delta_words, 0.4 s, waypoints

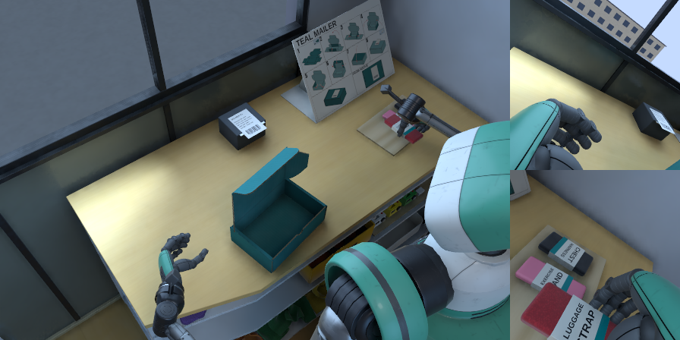R 487 1121 1062, -8 99 10, 76 -1 65, 47, tips 16 16 124, 21 78 125, 4 78 125, -13 78 122, -27 76 109. L -159 1063 603, 61 33 72, 77 -1 -64, 48, tips 15 -15 124, 21 -78 126, 4 -78 125, -13 -79 122, -27 -81 110. Base. Camera 1205, 0 78 62, 100 0 0

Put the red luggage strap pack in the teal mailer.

R left 91 up 14 near 44 ccw 22 close 15t500513498i500492499m500497499r500498500l500500500 L right 0 open 1t500500501i500500500m500500500r500500500 B500500500
